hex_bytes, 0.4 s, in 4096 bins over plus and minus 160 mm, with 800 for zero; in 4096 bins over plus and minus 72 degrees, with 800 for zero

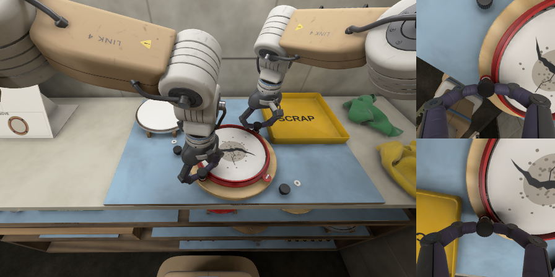R 159 417 410, 0 100 0, -99 0 -15, 21, tips 0 -20 130, 0 17 130. L -16 417 236, 0 100 0, 78 0 62, 21, tips 0 20 130, 0 -18 130. Base. Head 0 49. Camera 484, 0 75 66, 100 0 0

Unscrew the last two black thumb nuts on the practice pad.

8107FB8017F780D250F278008008008008008007F88047FF803802259F2C800800800800800800800800800800800
